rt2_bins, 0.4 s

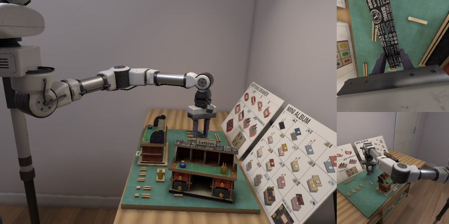R 847 78 101, 0 -1 -100, -96 -27 0, 39. Base. Camera 544 -921 506, 15 94 -29, 99 -15 3

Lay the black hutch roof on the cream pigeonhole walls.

0 113 122 141 129 127 185 255 128 128 128
